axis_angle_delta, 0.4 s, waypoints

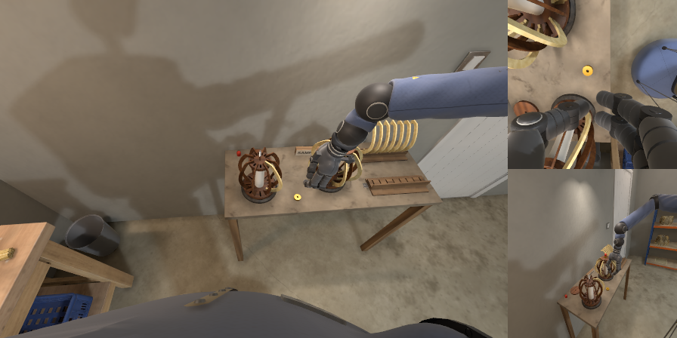R 605 -142 215, 6 22 -97, -99 -8 -8, 7, tips 0 -15 177, 15 14 178, -15 14 178. Base. Head 8 53. Camera 131 4 869, 60 9 -80, 14 -99 0

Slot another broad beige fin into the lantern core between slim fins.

position: 3.7 -13.7 3.0; rotation: 0.03 0.01 -1.00 9.9; gripper: 0.7; thumb: 0.0 -0.1 0.0; index: 0.0 0.0 0.0; middle: 0.0 0.1 0.0
base: 0.0 0.0 0.0
